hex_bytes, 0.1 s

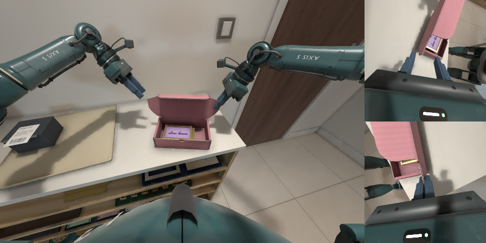R 139 298 414, -46 89 3, 6 0 100, 2. L -157 244 424, 59 81 -7, 13 -18 -97, 48. Base. Head 0 43. Camera 432, 0 68 73, 100 0 0

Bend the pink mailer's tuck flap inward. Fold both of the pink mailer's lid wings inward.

800800800800800800FFF7FD7E980D8347768B6915800800800800800
